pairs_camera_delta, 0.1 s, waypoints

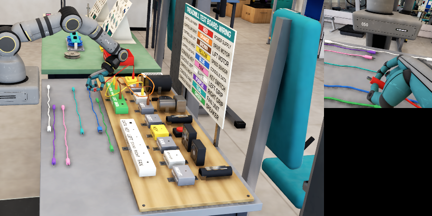R -304 -73 1907, -1 97 -24, -100 -2 -3, 2, tips 15 28 90, 17 47 92, 5 38 52. Base. Camera 1542, 7 -92 -38

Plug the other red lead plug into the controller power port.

position x=+12 y=-49 z=-19 rotation rx=+8.5 ry=+30.2 rz=-4.1 grip=-2 thumb thumb_x=+3 thumb_y=+11 thumb_z=-5 index index_x=+0 index_y=-12 index_z=-7 middle middle_x=+0 middle_y=+0 middle_z=+1 | base forward=+1 left=+0 turn_left=+0.0
